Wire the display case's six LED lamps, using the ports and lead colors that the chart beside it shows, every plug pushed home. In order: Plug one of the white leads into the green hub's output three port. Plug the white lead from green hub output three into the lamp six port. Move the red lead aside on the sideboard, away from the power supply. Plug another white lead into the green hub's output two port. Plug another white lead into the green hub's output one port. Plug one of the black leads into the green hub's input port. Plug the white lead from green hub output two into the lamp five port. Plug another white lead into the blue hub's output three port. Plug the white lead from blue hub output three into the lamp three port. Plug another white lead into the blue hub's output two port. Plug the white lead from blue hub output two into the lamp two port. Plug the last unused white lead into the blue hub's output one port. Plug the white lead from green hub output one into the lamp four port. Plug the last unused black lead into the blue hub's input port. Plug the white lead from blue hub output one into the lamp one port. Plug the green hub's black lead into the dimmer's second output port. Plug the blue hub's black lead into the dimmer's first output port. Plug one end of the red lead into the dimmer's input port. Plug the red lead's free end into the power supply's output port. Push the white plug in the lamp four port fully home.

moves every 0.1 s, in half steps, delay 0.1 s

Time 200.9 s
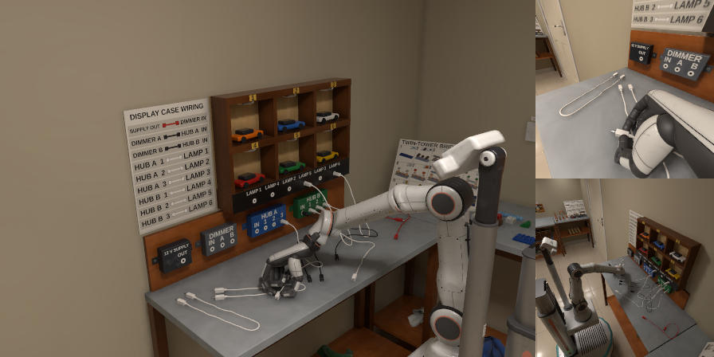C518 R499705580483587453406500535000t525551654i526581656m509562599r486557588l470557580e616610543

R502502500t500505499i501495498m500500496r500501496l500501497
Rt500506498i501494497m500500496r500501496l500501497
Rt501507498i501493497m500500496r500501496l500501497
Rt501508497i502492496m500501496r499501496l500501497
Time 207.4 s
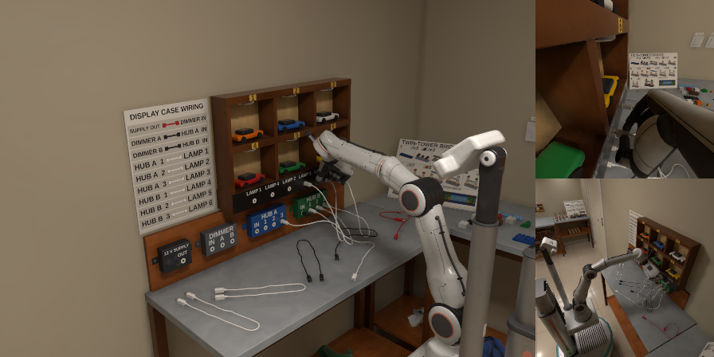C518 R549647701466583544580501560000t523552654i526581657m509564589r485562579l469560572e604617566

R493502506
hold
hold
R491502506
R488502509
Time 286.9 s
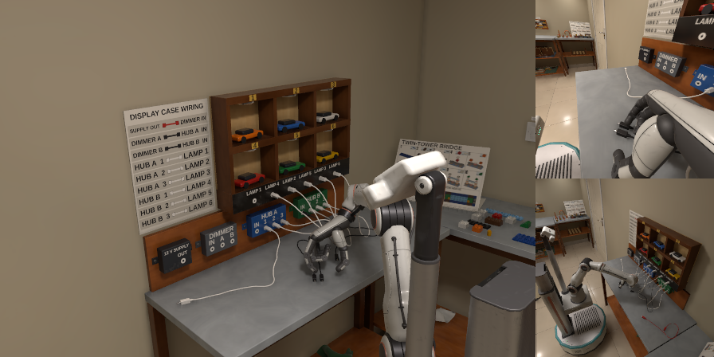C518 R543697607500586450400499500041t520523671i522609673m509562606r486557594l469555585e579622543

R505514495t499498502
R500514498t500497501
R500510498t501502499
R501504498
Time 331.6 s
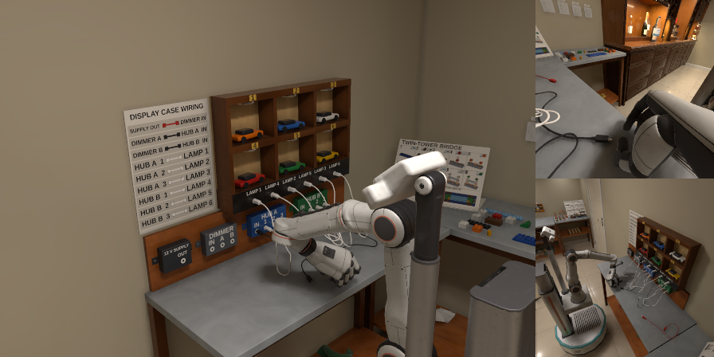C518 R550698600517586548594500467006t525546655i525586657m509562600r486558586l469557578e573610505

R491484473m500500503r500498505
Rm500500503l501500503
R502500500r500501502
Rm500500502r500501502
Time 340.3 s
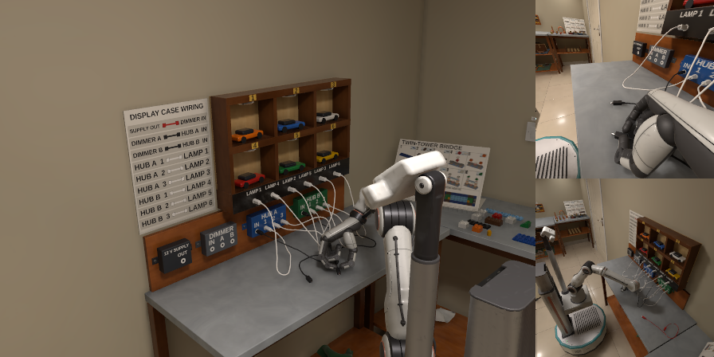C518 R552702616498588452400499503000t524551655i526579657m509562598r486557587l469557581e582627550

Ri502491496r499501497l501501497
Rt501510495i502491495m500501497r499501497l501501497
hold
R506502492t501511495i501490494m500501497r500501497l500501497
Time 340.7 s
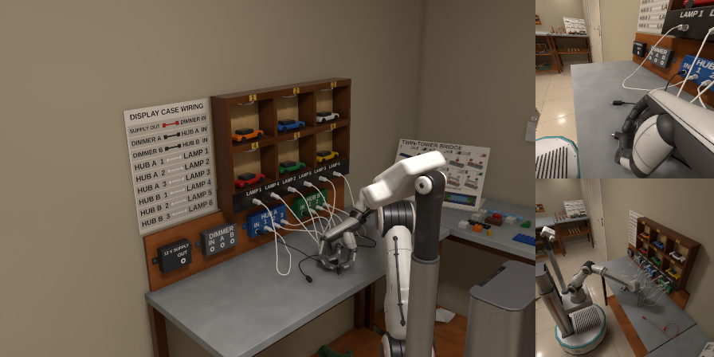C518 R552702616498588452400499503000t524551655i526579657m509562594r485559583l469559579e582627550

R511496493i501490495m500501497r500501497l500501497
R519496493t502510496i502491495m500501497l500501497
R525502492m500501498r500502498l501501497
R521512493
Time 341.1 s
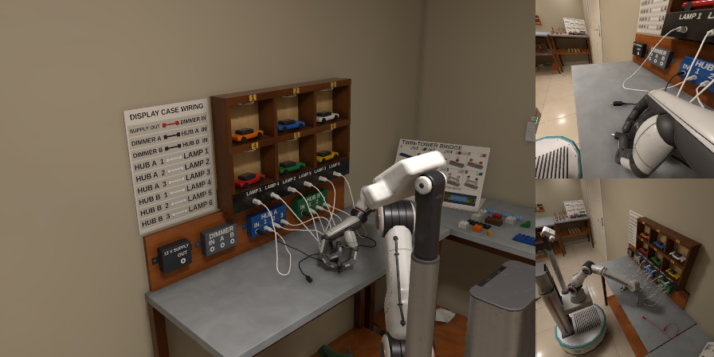C518 R554700616498588452400499503000t524551655i526579657m509564590r485560581l468560577e583626550

R513520493
Rt501509496i501491496
Rr500500499
hold
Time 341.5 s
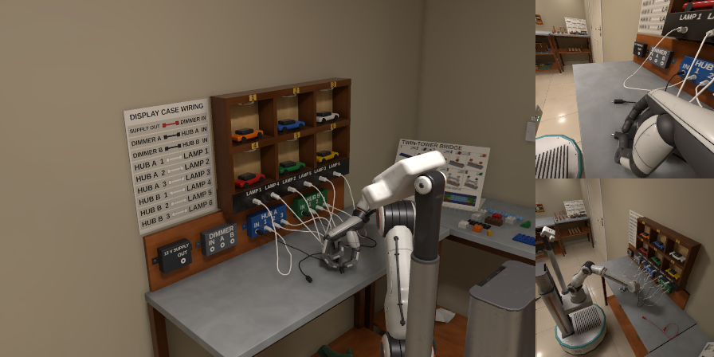C518 R555701617498588453400499502000t524551655i527579657m509564590r486561580l468561576e583627550

hold
hold
hold
hold
R501498498500500500500
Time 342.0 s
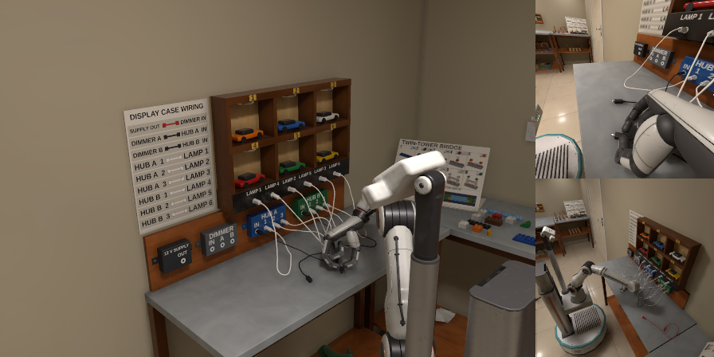C518 R555701617498588453400499502000t524551655i526579658m509564590r486561579l468561576e583627550

hold
hold
hold
hold
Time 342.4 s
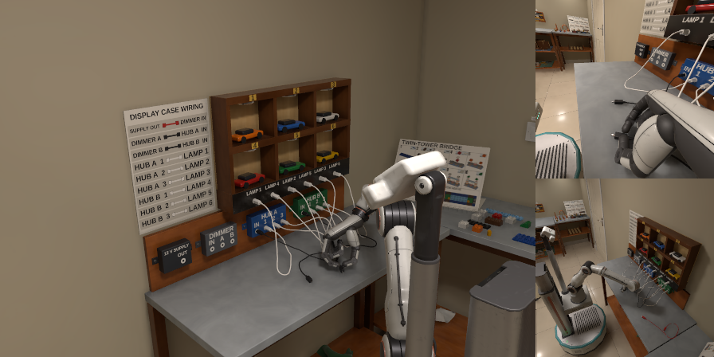C518 R555700617499589454400499500000t524551655i526579658m509564590r486561579l468561575e583626550

R501498498500500500500
hold
hold
Rm500500499l501499498
hold
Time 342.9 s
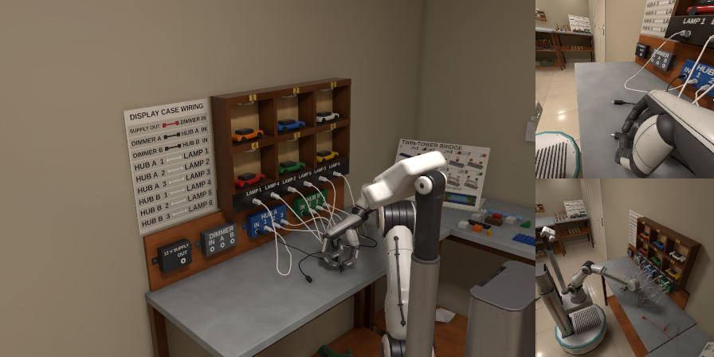C518 R554700617499589455400499499000t524551655i526579658m509564589r486561579l468560575e583626550

R500498498500500500500
hold
hold
hold
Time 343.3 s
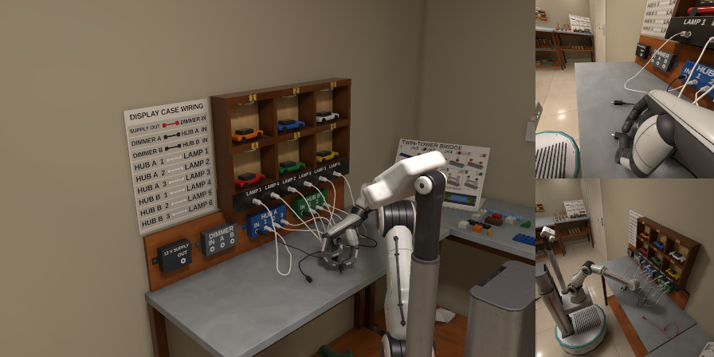C518 R554700617499590456400499499000t524551655i526579658m509564589r486561579l468560573e583626549

Rl500500499
Rt501507497i501494496m500499503r500499502l501499501
Rt501502498i500500498m500499508r500499505l502496504
Rt500498499i499505499m500496512r500495510l502496509
Ri499505499m499498511r500498508l501498506
Rt500497500i499505500m499500507l501499504
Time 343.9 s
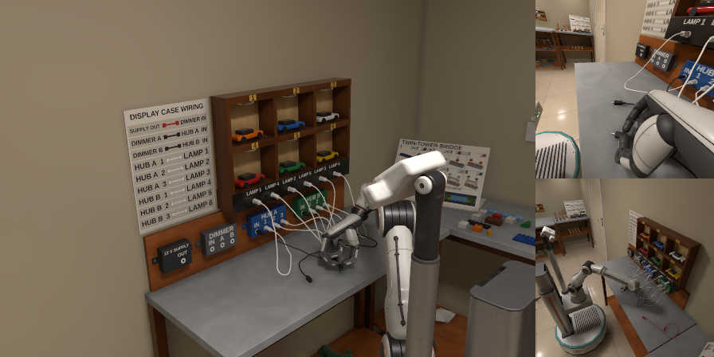C518 R554700617499590456400499499000t524550654i526583656m509560600r486557588l469556581e583626550

Ri499502500m499502505r500500503l501500505
Rm500501503r500500503l502500505
Ri500499500r500500503l502500505
Rr500500503
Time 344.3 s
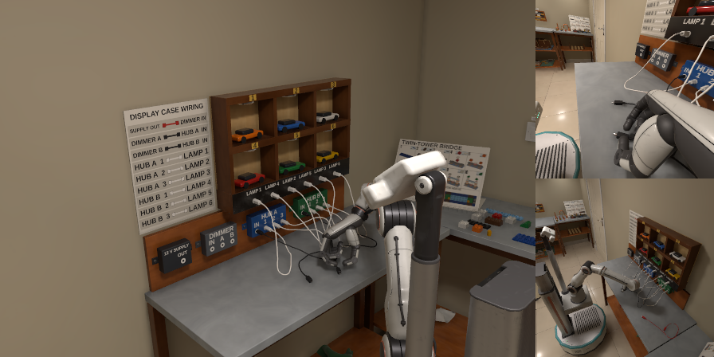C518 R554700617499590455400499499004t524549654i525586657m509561604r486558592l470556586e583626550

R501500498
Rl501500500
R508512490
R513524485l501500499
R500496498500500500500l501500498
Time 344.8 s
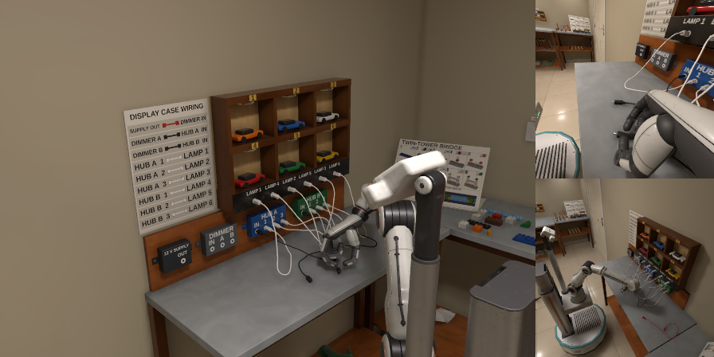C518 R555701617499590456400498499004t524548654i525585657m509561605r486557594l470556588e583626549

hold
Rl501500497
Rl501500497
R501500498
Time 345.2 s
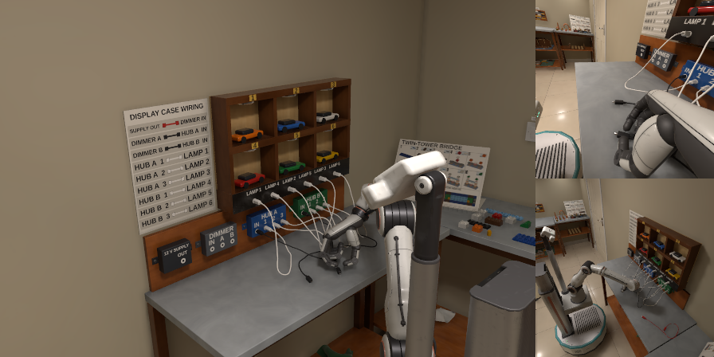C518 R555700617499590456400498499004t524548654i525585657m509561605r486557594l470556586e583626549

hold
hold
R498500499500490500500l501499499
R492502502500478500500
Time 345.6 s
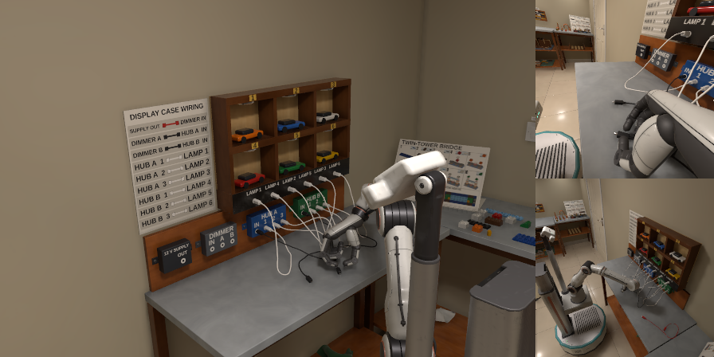C518 R555700617499590456400498498004t524548654i525585657m509561605r486557594l470556585e583627550

R492502502498482499500
R496500499498492499500
hold
hold
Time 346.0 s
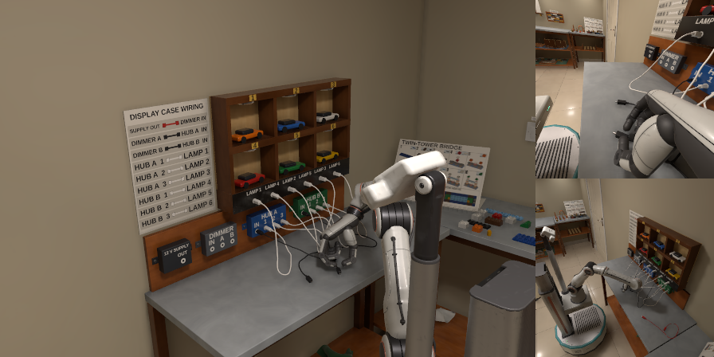C518 R554700618504590456401499487004t524548654i525585657m509561605r486557594l471555584e581629553

hold
Rl500501501
hold
Rt500502500i500497500
Rt500505500i500495500
hold
Rt500504500i501494499
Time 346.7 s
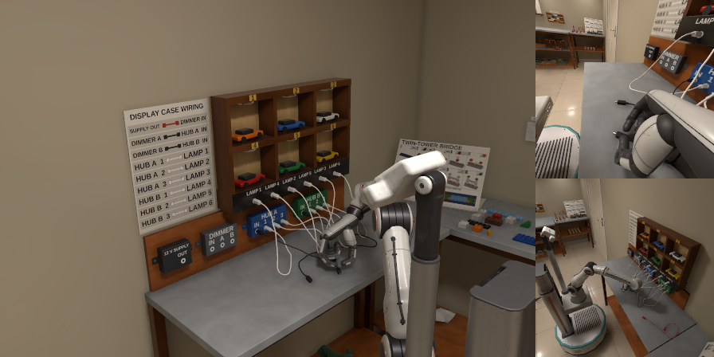C518 R554700618504589456401499488000t524552654i526582657m509561605r486557594l470556585e581629553

Rt500503500i501494499
Ri501495500
Rt500503500i500495500
Rt500503500i500495500
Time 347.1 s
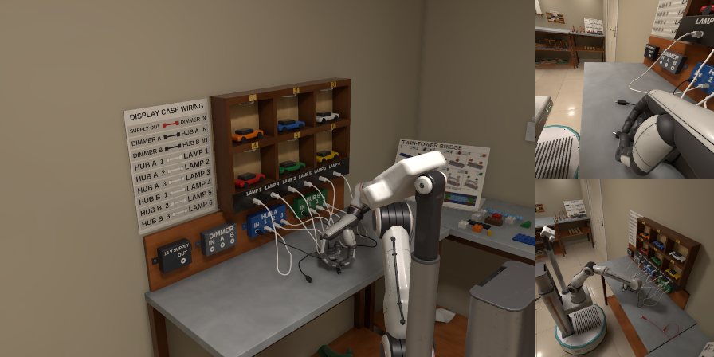C518 R554700618504589456401499488000t524555654i527576657m509561605r486557594l470556585e581629553

Rt500504500i500495499
R500500498t500504500i501495499
Rt500505500
Rt500505499
Rt500506499
Rt500503498i500497498
Rt501506496i501493495m500500498r500500498l500500498
Rt502510494i502489493m500500495r500500496l500500496
Rm500500497r500500497l501500497
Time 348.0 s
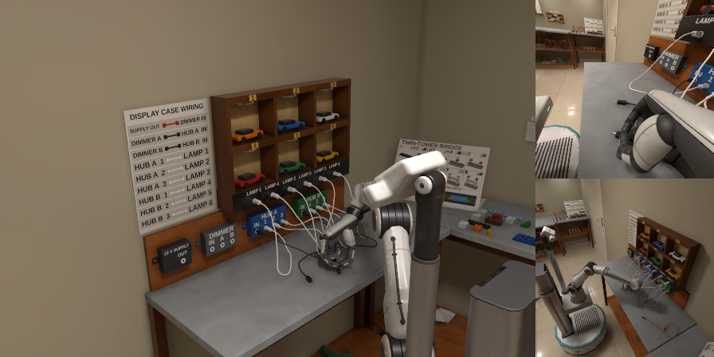C518 R553701618504589456401499488000t524558655i526574657m509562604r486557593l470556584e581629553

Rt501503497i501497496m500500499r500500499l501500499
Rt500493500i499508499m500500503r500500502l501500502
Rt500488501i498512499m500500503r500500503
Ri498511501m500500503l500500503
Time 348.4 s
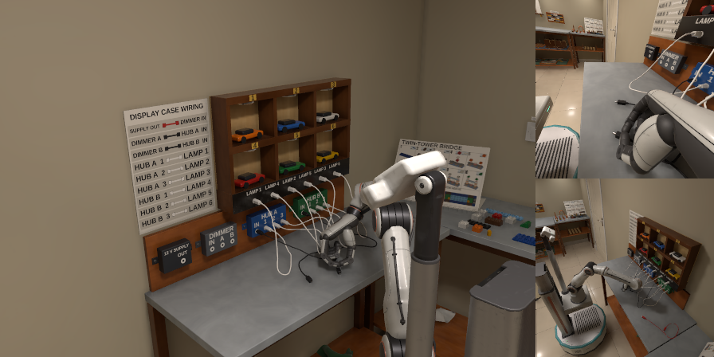C518 R553700618504589456401499488000t524556654i526577656m509562603r486557592l470556583e581629553

Rt500494500
hold
Ri500501500l501499501
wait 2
Rl501500499
hold
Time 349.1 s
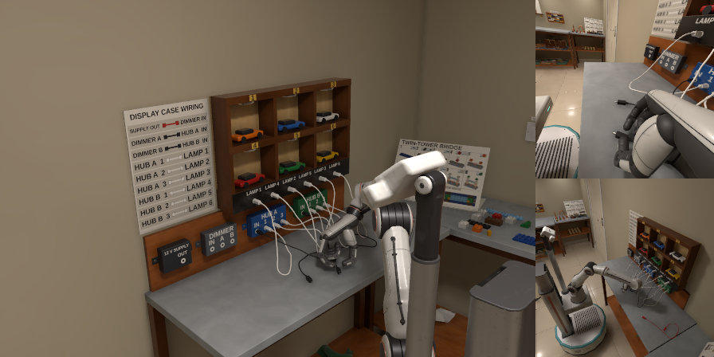C518 R553701618504589456401499488006t524547655i525587657m509562605r486557594l470555585e581629553

hold
R501482498
R500466500
R499472515498502499500
R498490532493504498500
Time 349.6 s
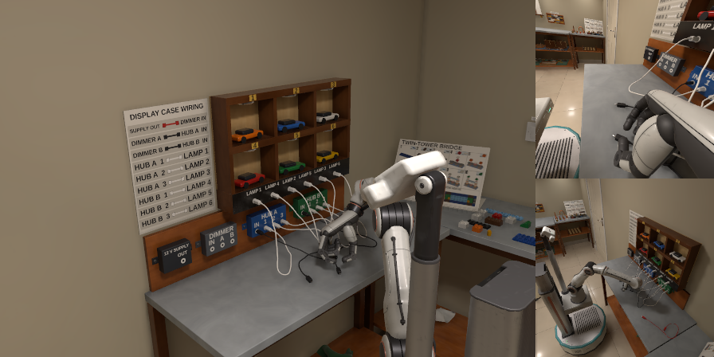C518 R553696619504589455401499488006t524547655i525587657m509562605r486557594l470555585e581630554

R497502540491506498500
R497502538493506498500
R499500521496504499500
hold
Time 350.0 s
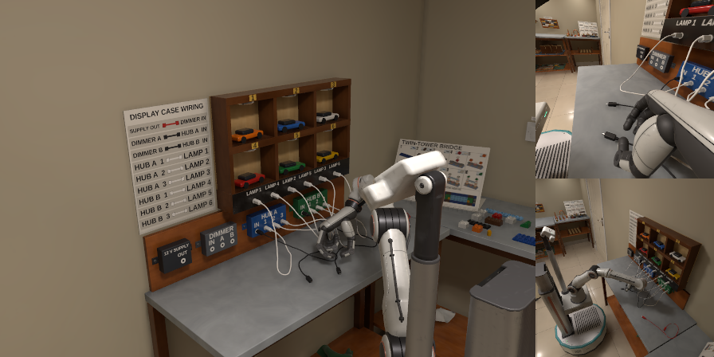C518 R553696626504587450400500492006t524547655i525587657m509562605r486557594l470555585e581638562

hold
hold
hold
R502508483510500500500
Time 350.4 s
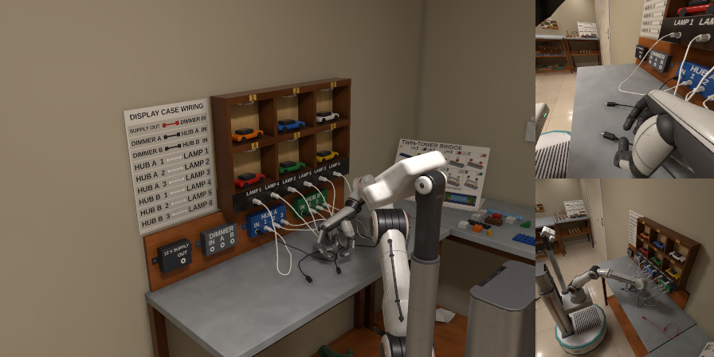C518 R553696626504587450400500492006t524547655i525587657m509562605r486557594l470555585e581638562

R504518466519500501500
R502520456523500502500
R503522460523500502500
R501520471515500501500
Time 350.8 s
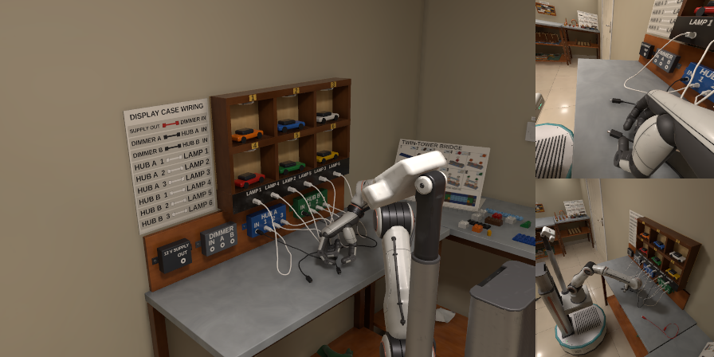C518 R553701620503593464400500492006t524547655i525587657m509562605r486557594l470555585e582626549

R502518483
R500516492502500500500l500500499
R503512495
R503508497l500500499
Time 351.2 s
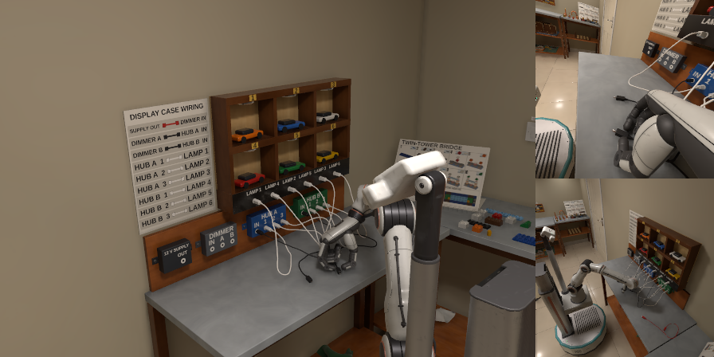C518 R553704618503594467400500492006t524547655i525587657m509562605r486557594l470555585e581624546

hold
hold
Rl501500499
hold
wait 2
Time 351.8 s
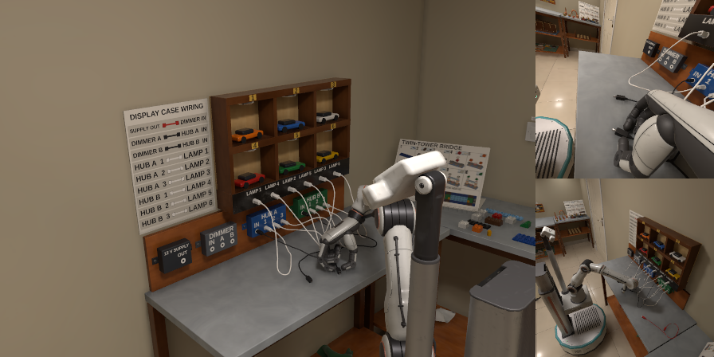C518 R553704618503594467400500491006t524547655i525587657m509562605r486557594l470556585e581624546

hold
Rl501500499
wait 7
Rt500503500i500497500
R505502495t500505500i500495500
hold
R503502495t501504500i501495500
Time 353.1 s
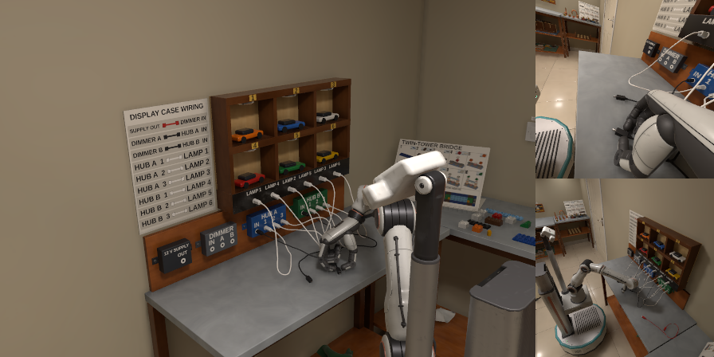C518 R553704618503595467400500491001t524550655i525584657m509562605r486557594l470556585e581624546

R503502495t500499499i500499499
R503500495t501504498i501494497m500500498r500500498l500500498
Rt501509496i502490495m500499495r500500496l501500496
Rt501511495i502488494r500500496
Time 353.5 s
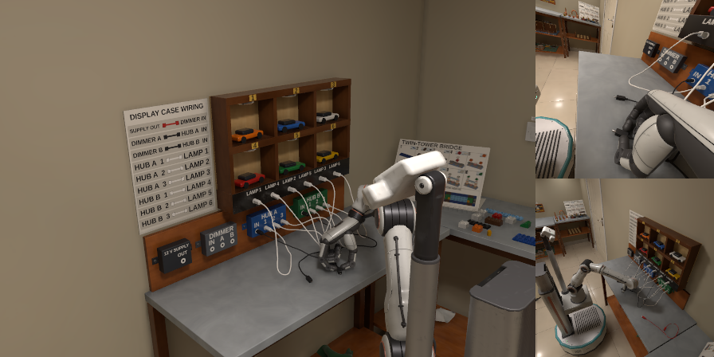C518 R553704618503594467400500492000t524551654i526581656m509562604r486557593l470556584e581624546

Rm500500495r500500496l501501496
Rm500500495r500500496l501501496
Rt502510496r500500496
Rm500500496r500501496l500501497
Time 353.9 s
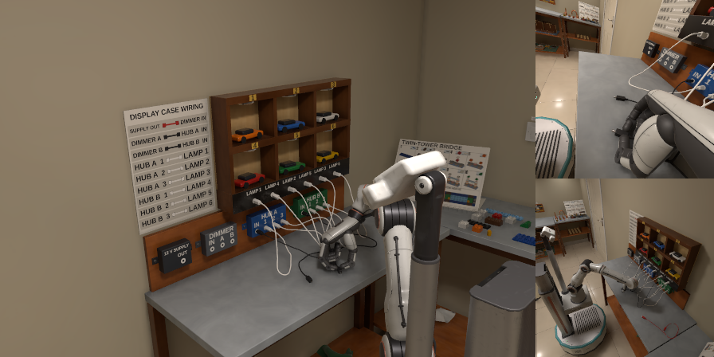C518 R553704618503594467400500492000t524552654i526581656m509561597r486557587l470557580e581624546

Ri502489495m500500496r500501496l500501497
hold
Rm500501496r499501496l500501497
hold
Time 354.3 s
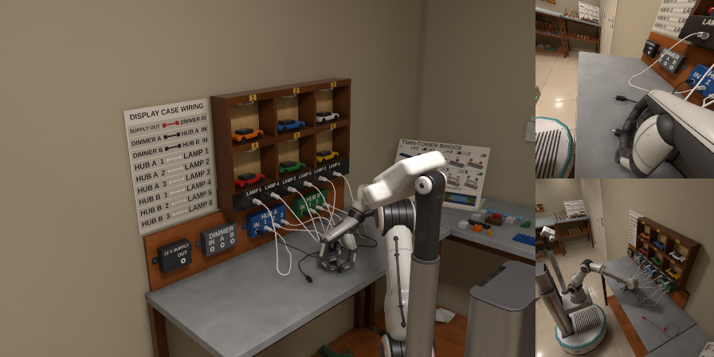C518 R553704618503594467400500491000t524552654i526580657m509561593r486558583l469559577e581624546

Rt501511495l500501497
Rm500502498r500502498
hold
hold
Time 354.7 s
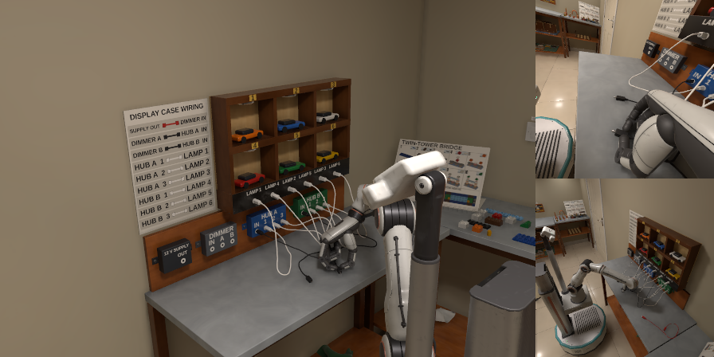C518 R553704618503594467400500491000t524552654i526580657m509563589r486560580l468560575e581624546

hold
Rt502511495r500501499l501500498
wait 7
R505478497t502513494i503487493l501499499
R505446497498506500500t502516492i503484491
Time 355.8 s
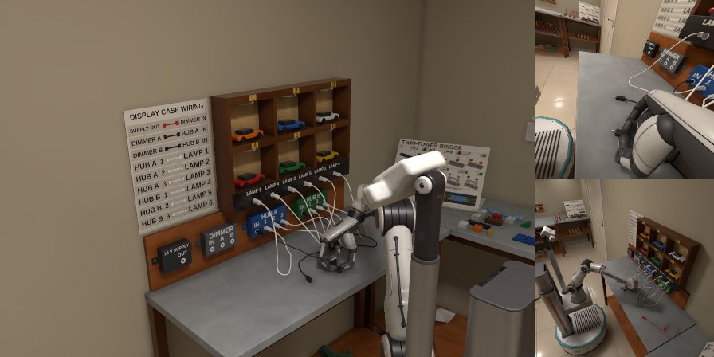C518 R553703618503594467400500491000t524552654i526580657m509564589r486561579l468560573e581624546

R505414497498524500500t502517492
R506398499498542500500i503483491
R501394498500552498500t503517492
R497402497499556494500
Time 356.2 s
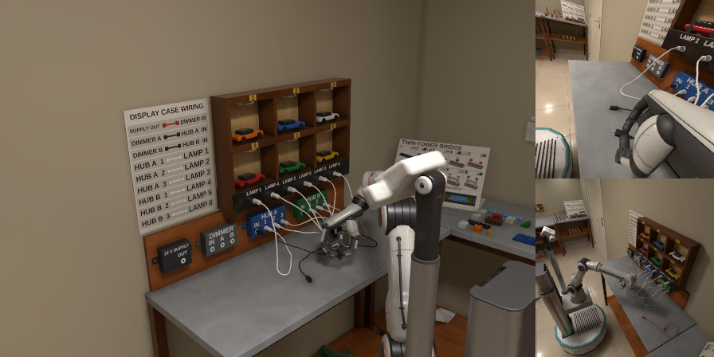C518 R554685618496594466401500513000t524552654i526580657m509564589r486561579l469559573e583618536

R486414493498552490500
R479428491496546484500
R473444490495544481500
R468456489495542481500
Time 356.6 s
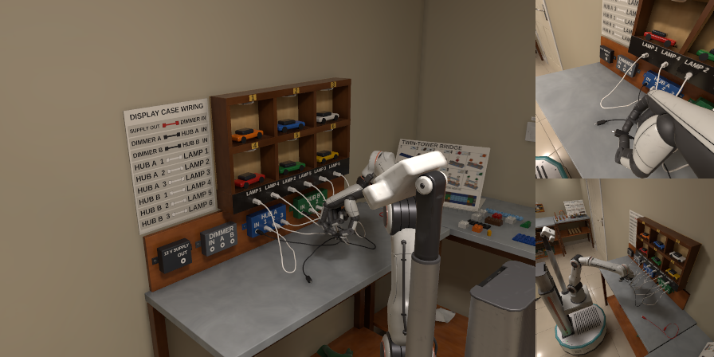C518 R550667617492594466413510549000t524552654i526580657m509564589r486561579l469559572e581613523

R466468488497540480500
R462476489497538480500
R460482487497538480500
R457490486499538478500
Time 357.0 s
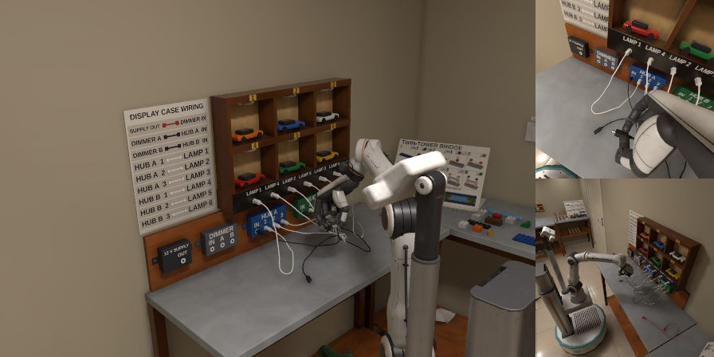C518 R543661615495593464435524572000t524552654i526580657m509564589r486561579l469559572e578611514

R457494486501538479500
R457498486501538481500
R457502484504536483500
R455506484506536484500
